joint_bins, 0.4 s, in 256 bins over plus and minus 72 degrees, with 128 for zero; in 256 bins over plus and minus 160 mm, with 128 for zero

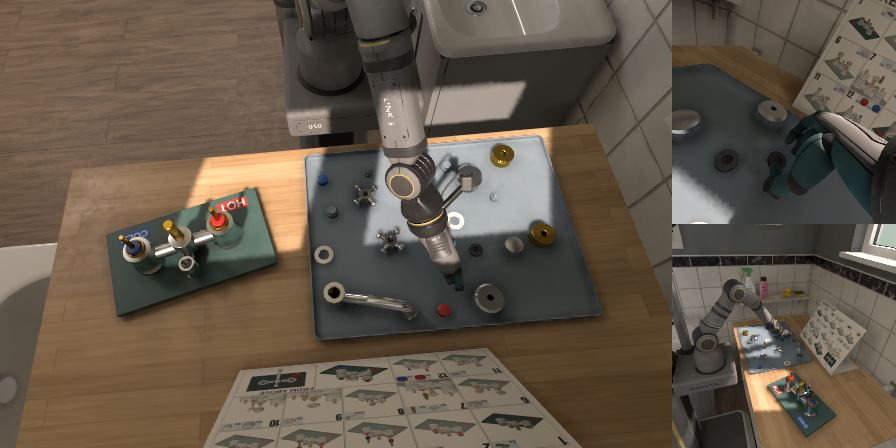R joints -12 31 5 115 -44 -10 66, 514 193 859, -2 37 -93, 100 5 0, 20, tips 13 17 90, 14 62 91, 5 37 62. Torso joints 538. Base. Camera 747 -16 1600, -42 0 -91, 7 100 -3

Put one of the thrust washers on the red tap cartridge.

125 131 124 128 132 125 125 63 128 128 128 128 128 128 128 128 128 128 128 128 128
